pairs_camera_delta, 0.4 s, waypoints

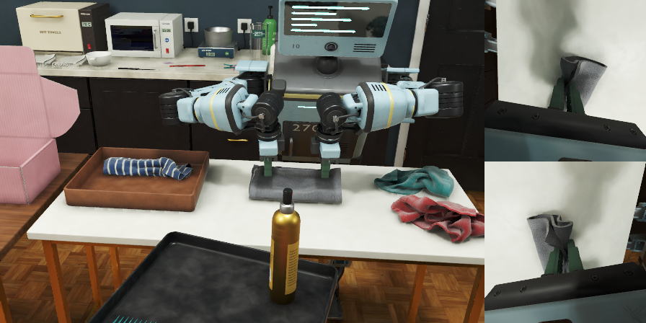R 73 24 1362, 4 78 62, 0 -62 78, 11. L 234 30 1353, 2 78 63, 1 63 -78, 7. Base. Camera 1477, 1 -90 -43

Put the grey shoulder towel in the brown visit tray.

R: position x=+10 y=-44 z=-154 rotation rx=-20.6 ry=-11.1 rz=-8.6 grip=-3 | L: position x=+7 y=-65 z=-112 rotation rx=-20.5 ry=-11.2 rz=-9.3 grip=-2
